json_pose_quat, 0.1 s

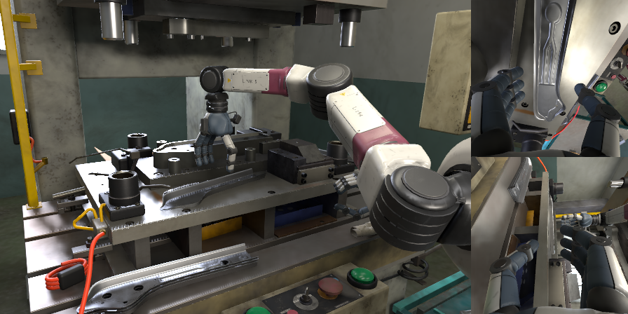R 539 194 17, 13 99 -4, 0 4 100, 35, tips 0 -27 145, 23 26 146, 0 26 146, -23 26 146. L 653 521 81, -1 0 -100, -75 -66 1, 85, tips 0 52 146, 23 -50 147, 0 -50 147, -23 -50 147. Camera -344 541 380, 96 -7 -27, -7 -100 1
{"right": {"position": [0.539, 0.194, 0.017], "rotation": [0.048, 0.047, 0.721, 0.690], "gripper": 0.035, "thumb": [0.000, -0.027, 0.145], "index": [0.023, 0.026, 0.146], "middle": [0.000, 0.026, 0.146], "ring": [-0.023, 0.026, 0.146]}, "left": {"position": [0.653, 0.521, 0.081], "rotation": [0.002, 0.910, -0.414, -0.004], "gripper": 0.085, "thumb": [0.000, 0.052, 0.146], "index": [0.023, -0.050, 0.147], "middle": [0.000, -0.050, 0.147], "ring": [-0.023, -0.050, 0.147]}}

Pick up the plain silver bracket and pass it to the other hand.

{"right": {"position": [0.542, 0.200, 0.006], "rotation": [0.051, 0.050, 0.707, 0.703], "gripper": 0.036, "thumb": [0.000, -0.028, 0.145]}, "left": {"position": [0.662, 0.522, 0.077], "rotation": [0.001, 0.906, -0.422, 0.000], "gripper": 0.086, "thumb": [0.000, 0.053, 0.145], "middle": [0.000, -0.051, 0.147], "ring": [-0.023, -0.051, 0.147]}}
